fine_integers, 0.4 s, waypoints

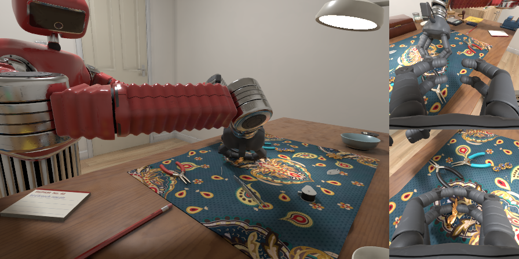R 726 -203 19, 17 74 -64, 97 -23 0, 0, tips 18 -5 132, 18 5 132, -18 11 131, -18 -11 131. L 660 -115 92, -8 -92 -38, -100 9 -1, 24, tips 18 20 131, 18 -20 131, -18 -20 131, -18 20 131. Camera 594 -757 222, 0 97 -25, 100 1 2
72599,-20285,1939,-19260,-15199,-8918,0,1842,-542,13158,1842,509,13220,-1842,1142,13125,-1842,-1148,13112,65971,-11481,9189,14048,-15436,9544,2364,1842,1968,13091,1842,-1995,13067,-1842,-1995,13067,-1842,1994,13067

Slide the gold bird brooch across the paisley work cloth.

67962,-18132,1859,-17908,-16335,-8335,0,1842,-342,12958,1842,-91,12920,-1842,742,12927,-1842,-747,12912,66036,-11468,9143,14053,-15433,9544,2419,1842,1963,13099,1842,-2020,13076,-1842,-2020,13076,-1842,2019,13075
